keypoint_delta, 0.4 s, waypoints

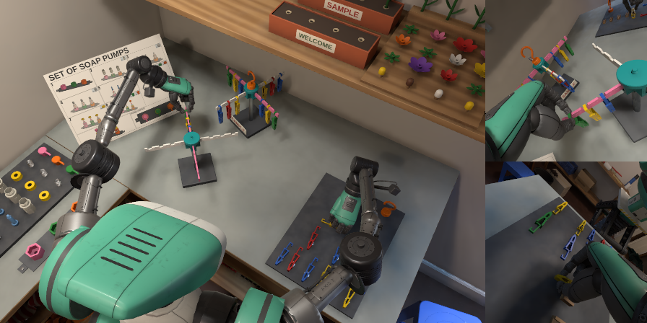R 316 1157 562, 0 100 0, -45 0 -89, 2, tips 15 33 124, 16 57 126, 7 44 74, -10 40 66, -21 39 59. L -196 1002 927, 7 100 -7, -98 5 -21, 0, tips 15 -36 124, 16 -57 125, 6 -45 63, -10 -43 56, -22 -42 51. Base. Camera 1181, 0 82 58, 100 0 0

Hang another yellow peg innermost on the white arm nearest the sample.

R500500500498501496502501504t501511497i501490496m500500496r500500495l501501495 L498501500504501501496501499t501490497i501511497m500500500r500500500l500500500 B500500500
